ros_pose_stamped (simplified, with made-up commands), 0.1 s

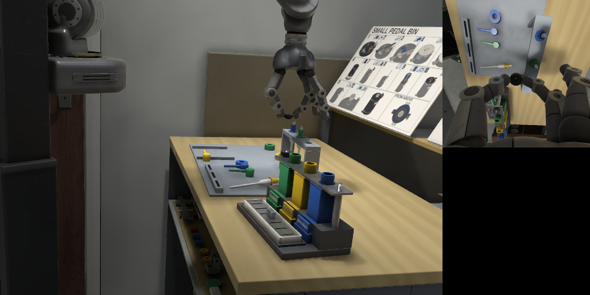R 534 -302 1033, 0 0 -100, 89 -46 0, 23, tips 0 -25 176, 30 95 176, 0 22 178, -30 95 176. Base. Camera -450 -1146 1234, 64 73 -24, 76 -65 6
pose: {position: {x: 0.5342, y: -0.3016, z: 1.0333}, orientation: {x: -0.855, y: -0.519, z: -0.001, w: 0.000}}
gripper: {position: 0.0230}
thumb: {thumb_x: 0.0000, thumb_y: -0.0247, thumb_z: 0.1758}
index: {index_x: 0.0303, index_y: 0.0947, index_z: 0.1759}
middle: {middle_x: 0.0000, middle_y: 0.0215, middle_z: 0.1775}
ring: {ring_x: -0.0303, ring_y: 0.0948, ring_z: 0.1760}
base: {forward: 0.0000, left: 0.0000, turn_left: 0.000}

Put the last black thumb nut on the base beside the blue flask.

pose: {position: {x: 0.4993, y: -0.3517, z: 1.0332}, orientation: {x: -0.821, y: -0.570, z: 0.004, w: 0.000}}
gripper: {position: 0.0084}
thumb: {thumb_x: 0.0000, thumb_y: -0.0173, thumb_z: 0.1736}
index: {index_x: 0.0303, index_y: 0.0945, index_z: 0.1760}
middle: {middle_x: 0.0000, middle_y: 0.0108, middle_z: 0.1738}
ring: {ring_x: -0.0303, ring_y: 0.0957, ring_z: 0.1758}
